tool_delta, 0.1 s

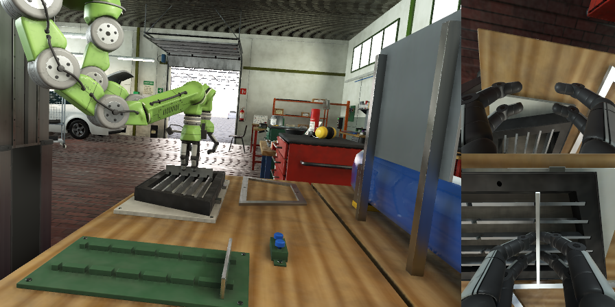R -129 202 1173, 0 100 1, 5 -1 100, 0, tips 19 -8 146, 18 9 146, -18 8 146, -18 -9 146. L -112 188 1445, 0 100 0, 100 0 8, 46, tips 18 31 131, 18 -31 131, -18 -31 131, -18 31 131. Base. Camera 288, 1 12 99, 100 -8 0

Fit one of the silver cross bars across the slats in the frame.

R500498500500500500499t500512494i500483491m500480489r500519490 L500500499500500500499t500500500i500500500m500500500r500500500 B500500500
